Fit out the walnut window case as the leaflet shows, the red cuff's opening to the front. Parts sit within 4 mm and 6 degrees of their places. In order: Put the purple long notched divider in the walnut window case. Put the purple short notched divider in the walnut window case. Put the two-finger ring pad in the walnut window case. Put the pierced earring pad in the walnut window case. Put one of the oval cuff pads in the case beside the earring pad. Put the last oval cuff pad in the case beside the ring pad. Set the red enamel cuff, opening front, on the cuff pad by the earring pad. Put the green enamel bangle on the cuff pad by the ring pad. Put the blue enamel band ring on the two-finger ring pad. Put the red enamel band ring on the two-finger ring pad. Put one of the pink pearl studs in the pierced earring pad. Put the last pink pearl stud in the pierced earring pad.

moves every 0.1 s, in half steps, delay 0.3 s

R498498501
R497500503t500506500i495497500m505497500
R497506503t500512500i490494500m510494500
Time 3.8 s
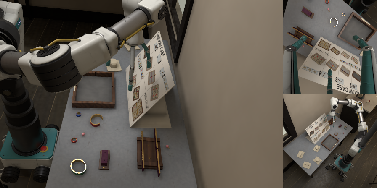C543 R507656447500600500493500600175t500404700i583548700m417548700e459597373

R497510503t500512500i490494500m510494500
R498512501t500511500i491495500m509495500
R498510501t500511500i490495500m510495500
Rt500511500i491495500m509495500
Rt500511500i491495500m509495500
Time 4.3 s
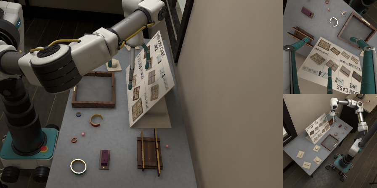C543 R507657447500600500493500600151t500419700i571541700m429541700e460598373

Rt500511500i491494500m509494500
Rt500511500i491494500m509494500
Rt500511500i490494500m510494500
Rt500511500i490495500m510495500
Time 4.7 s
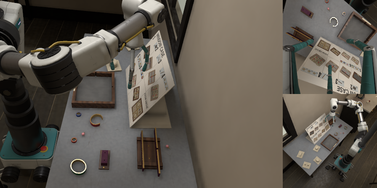C543 R507658447500600500493500600126t500432700i560535700m440535700e460598373

Rt500511500i490495500m510495500
R497496503t500512500i490494500m510494500
R495494505t500512500i490494500m510494500
Rt500512500i490494500m510494500
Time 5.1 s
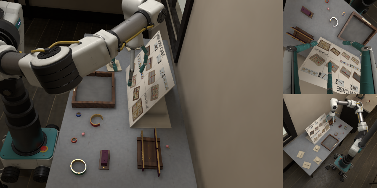C543 R507658447500600500493500600096t500447700i548528700m452528700e460598373

Rt500512500i489494500m511494500
Rt500512500i489494500m511494500
R498498501t500506500i489494500m511494500
Rt500506500i495497500m505497500
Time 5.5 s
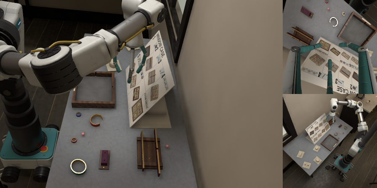C543 R506658448500600500493500600066t500463700i535520700m465520700e460598373

Rt500502499
Rt500508498i493496498m507496498 B499505506
Rt500501500i498499500m502499500 B498516520
B495531538
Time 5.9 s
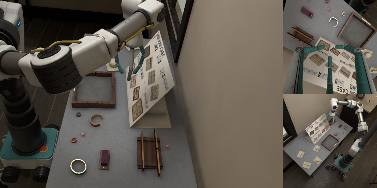C543 R506658448500600500493500600041t500474700i524514700m476514700e460598373

Rt500497501 B493545554
B491554564
B491556567
B491552564
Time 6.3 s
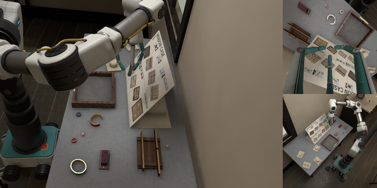C543 R506658463500600501485499599037t500475699i521513700m479513700e467598394

B493543556
B495531542
B497517525
hold
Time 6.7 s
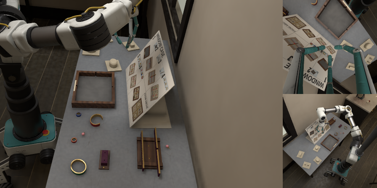C543 R497658519500600499465501594037t500475700i522513700m478513700e474598434

hold
hold
hold
hold
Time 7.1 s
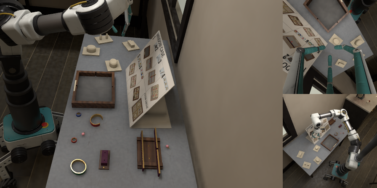C543 R495658528500600499461501592037t500475700i522513700m478513700e474599440

hold
R494500498498498499500 B500499500
R499504480500494500500
R505512446500486500500
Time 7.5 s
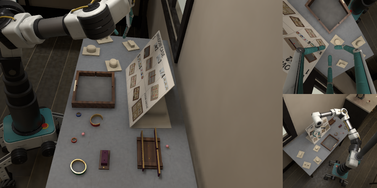C543 R495658526500600500462500592037t500475700i522513700m478513700e474598441

R507520416500480500500
R508526393500472500500
R510532375500468500500
R510536363500466500500
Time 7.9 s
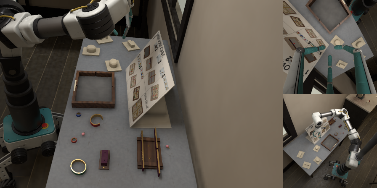C543 R496660519500600500456500590037t500475700i522513700m478513700e473601434

R512538357498464499500e446550386
R512538357498464499500
R512536357497464501500
R515536360497464501500
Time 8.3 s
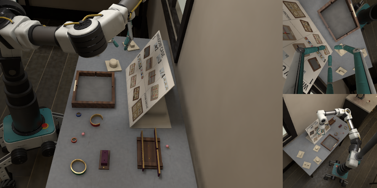C543 R498666498500600501440499580037t500475700i522513700m478513700e467609416

R518538359497462501500
R521538358498462499500
R524538358500464500500
R527536360500464500500
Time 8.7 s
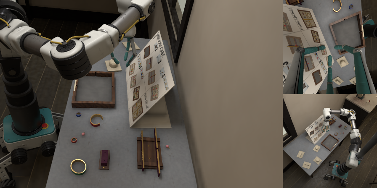C543 R501671477500600500427500568037t500475700i522513700m478513700e457617400

R532536361498464499500
R538536362498464499500
R542536363498464499500
R548536364498464499500
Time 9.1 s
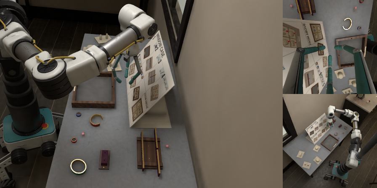C543 R505678454499600501415499552037t500475700i522513700m478513700e446625389

R553536368498464499500
R559534369498464499500
R566532374498466499500
R576532380498468499500e520494510
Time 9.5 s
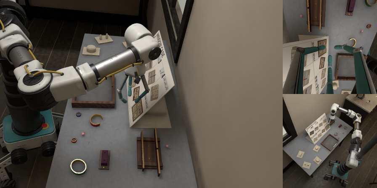C543 R514685429499600500405499531037t500475700i522513700m478513700e439630385

R583532387498468496500
R585532396498470496500
R581532405498474496500
R570536422498478499500e556486542
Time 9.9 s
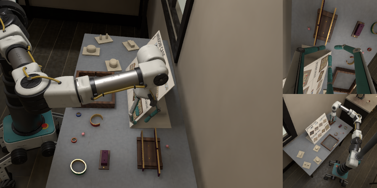C543 R524690411499600500401499516037t500475700i522513700m478513700e441630386

R559538438498482499500
R539540459
R521540475498492496500
R509538489
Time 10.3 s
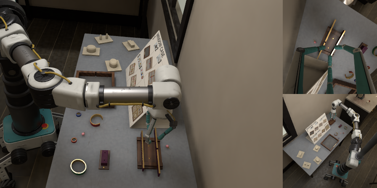C543 R539697395499600500400499500038t500475700i522513700m478513700e449628392

R501530498
R497518501
hold
hold
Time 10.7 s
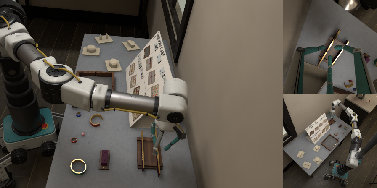C543 R542703391500600500400500497038t500475700i522513700m478513700e451629394

hold
hold
hold
hold
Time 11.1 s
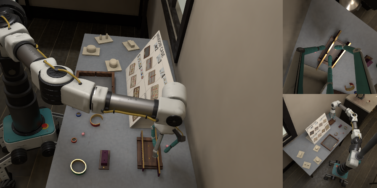C543 R542705391501600499400501496038t500475700i522513700m478513700e451629393

hold
hold
R495496504
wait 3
R496504502
R497514501502502501500
R496526499
R497532501
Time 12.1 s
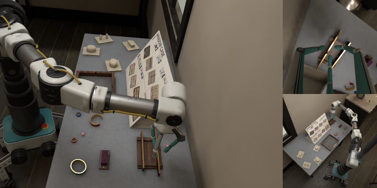C543 R542705392501600499400501497038t500475700i522513700m478513700e451629393

R497532501
R496526502500500500500
R494516501
hold
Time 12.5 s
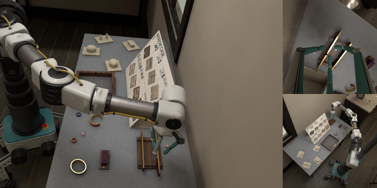C543 R542710392500600500400500497038t500475700i522513700m478513700e452631394

hold
hold
hold
Rt500502501i497498500m503498500
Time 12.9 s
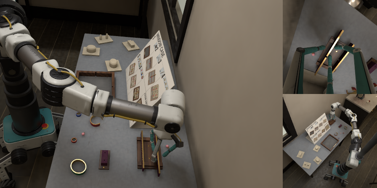C543 R542713391500600500400500497038t500475700i522513700m478513700e452631394

hold
Ri497498500m503498500
Rt500502501i497498500m503498500
Rt500503501i497498500m503498500
Rt500503500
Rt500505499
